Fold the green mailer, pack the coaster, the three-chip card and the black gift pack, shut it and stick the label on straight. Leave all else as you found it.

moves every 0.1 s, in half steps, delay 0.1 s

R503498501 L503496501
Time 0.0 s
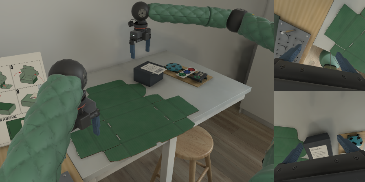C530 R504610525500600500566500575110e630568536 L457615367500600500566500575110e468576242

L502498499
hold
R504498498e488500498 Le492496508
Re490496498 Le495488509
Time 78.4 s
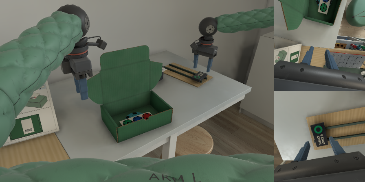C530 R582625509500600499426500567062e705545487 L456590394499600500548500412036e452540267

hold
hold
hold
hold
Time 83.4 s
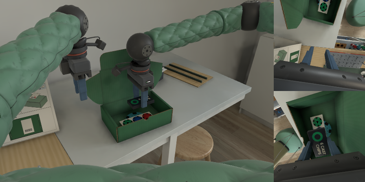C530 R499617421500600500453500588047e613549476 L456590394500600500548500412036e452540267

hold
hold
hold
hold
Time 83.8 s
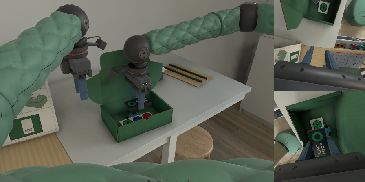C530 R499618421500600500453500588047e613550475 L456590394499600500548500412036e452540267

hold
hold
R505498502
hold
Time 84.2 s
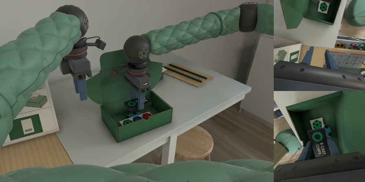C530 R499618421500600500453500588047e613550475 L456590394500600500548500412036e452540267

hold
hold
R503518501
R503540501
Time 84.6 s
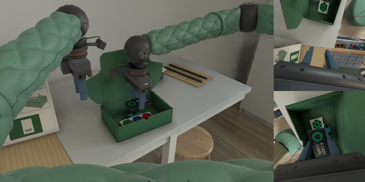C530 R499619421500600500453500588047e613551475 L456590394499600500548500412036e452540267

R502558499
R502560499e489536488
R504550500e490528489
R503530501
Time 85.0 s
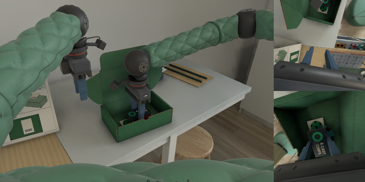C530 R499632421500600500453500588047e613557474 L456590394499600500548500412036e452540267

R503516501
R503508501
R504504498
hold
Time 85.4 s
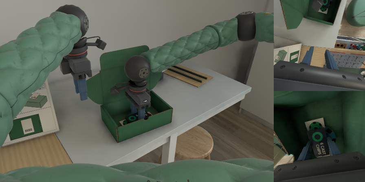C530 R499635421500600500453500588047e613559474 L456590394499600500548500412036e452540267

R503498501
hold
R503498501500500500511
hold
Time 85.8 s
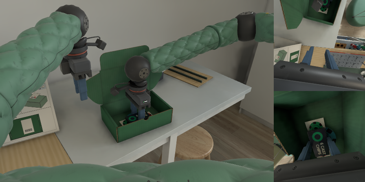C530 R499635421500600500453500588047e613559474 L456590394499600500548500412036e452540267

hold
hold
R502492499 L504494503
R504470498 L507482517
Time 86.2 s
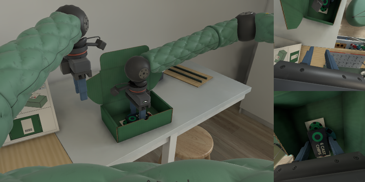C530 R499635421500600500453500588058e613559474 L456590394499600500548500412036e452540268

R506444499 L508468537
R507416501 L509460556501500497500
R510398502e499452507 L510462570503502494500
R530396514e520448517 L503478580511502483500
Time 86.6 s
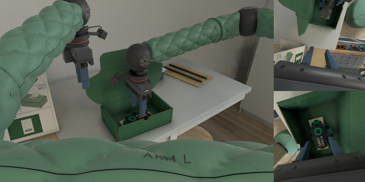C530 R500619422500600500453500588058e614550476 L457583405502600501548500412036e452538279

R552400527e545456526 L496494583516500471500
R572412539e563466530 L494504571515500472500
R584420548e579464533 L496504552512502480500
R589422553 L500500525508500489500
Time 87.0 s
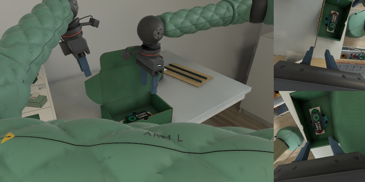C530 R514599430499600500453499588058e629540483 L455583421521597511547500412036e454543289

R586424552 L503498505
R572428559498500501500 L502494499
R550440569497500506500
R514462578489500517500e568506514
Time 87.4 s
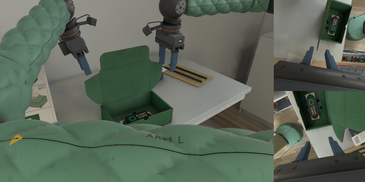C530 R529585443497600499453499588058e649534488 L456583422523597512547500412036e454544289

R479484576484500529500
R468496564485500528500
R472500546491500521500
R483498520495500512500
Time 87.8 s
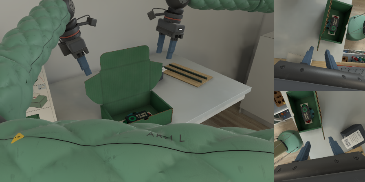C530 R523583457479597489453500588058e658539490 L456583422523597512547500412036e454544289

R496498505
hold
hold
hold
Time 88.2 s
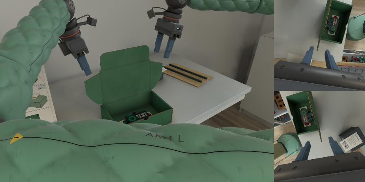C530 R523583458477597488453500588058e659540490 L456583422523597512547500412036e454544289

hold
hold
R501498497
hold
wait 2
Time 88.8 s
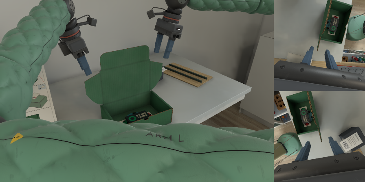C530 R523583457477597488453500588058e659540490 L456583422523597512547500412036e454544289

R497512499497500499478 L506512503
R492528497496500497500 L508528507497500499500
R489536497 L508536507
R491536496e478518496 L510536506497500499500e507520526
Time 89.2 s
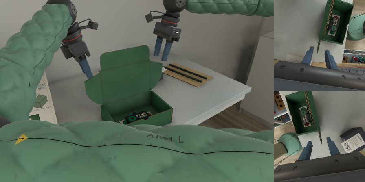C530 R521589457478597486453502588036e657543489 L457589423523597511547499412036e454547291

R493534495 L511534503e506516520
R495526494 L510526502
R499514494 L508514498
R501502497 L504502500
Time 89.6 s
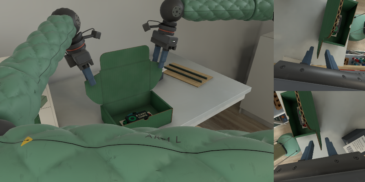C530 R519595456478597486453502588036e656545489 L458595424523597510547498412036e455549291

hold
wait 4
R502494499 L503496496
hold
hold
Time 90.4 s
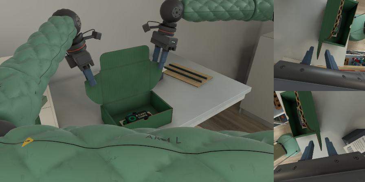C530 R519595457478597486453502588036e656545489 L458595424523597510547498412036e455549291

hold
R504498498500500500464 L502498499500500500464
hold
hold
hold
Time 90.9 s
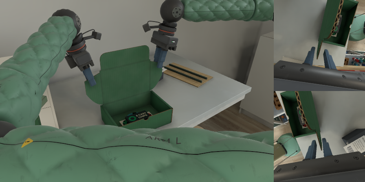C530 R519595456478597486453502588003e656545489 L458595424523597510547498412007e455549291

hold
hold
R506498490507506505500 L506498490509494504500
R516500474521518514500 L516500474523482510500
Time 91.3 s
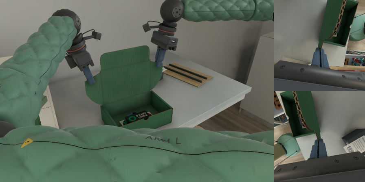C530 R520595456477597489455499589002e656545489 L458595423522597513549501413002e454549289

R520504460528528519500 L522502459532472513500
R521506458527536522500 L523506458533464512500
R516508462523542522500 L523508466531458507500
R511510469514546522500 L520508474527454499500e504522439
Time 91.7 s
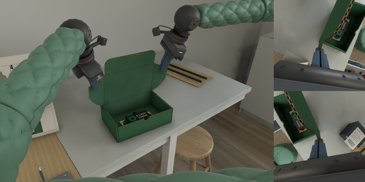C530 R524596448463591516481475595002e660545490 L463596415507592539568525431002e453554267

R508510473507548521500 L519508481521452493500e504518452
R506508477503550519500 L521508484518450491500e505520466
R504508478499550519500 L519506485517450489500e506522481
R501506477497550520500 L520506487516452487500
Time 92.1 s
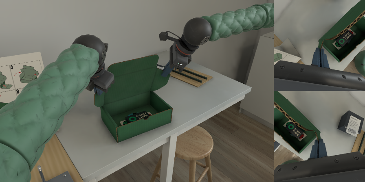C530 R525598442459584534522473594002e655551489 L467599412494584553590528466002e455557257

R499506480496548518500e458532488 L519504490513452486500
R498506483494550519500e454532486 L520504494512450485500
R496506484494550519500 L520504499512452485500
R494506485492550520500 L521506500512452485500
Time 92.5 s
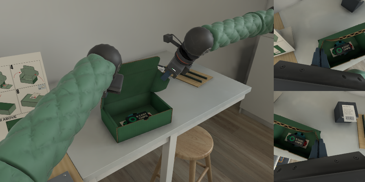C530 R524600438462580546558482579002e647557486 L470600410482580557598519504002e456562255

R493506486492548520500 L521504500513452482500
R493504486495548521500e457540482 L521504500514452484500
R492508484497546524500e458542479 L522506500517454484500
R495512482503544528500e458544477 L523512497525456487500
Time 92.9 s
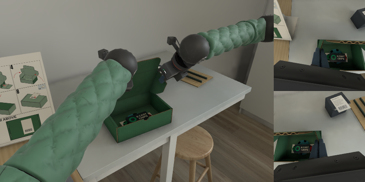C530 R522601435467576556584497554002e638566482 L474601410471576558591504540002e457569257

R500520479515534528500e464542478 L520520492532466497500
R507530474528520528500e470536482 L519530481539480506500
R513538473537510528500e473530483 L517538477544490515500
R514544475543504527500e473526483 L515544476545496521500
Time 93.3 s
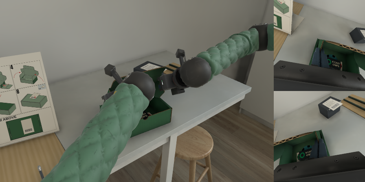C530 R522607430463555575592508539002e631573478 L478607407458555572583492555002e462581247

R513544482544500524500e473522483 L513544482544500524500
R511544487543500522500e470520482 L510544485542500523500
R509534491532500517500e474516484 L509534491530500518500
L504514495514500509500
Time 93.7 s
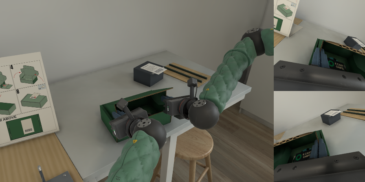C530 R524616427457524587590511542002e625576475 L480616403451524584585489552002e472597237

R504502500503500501500
hold
hold
L502498499
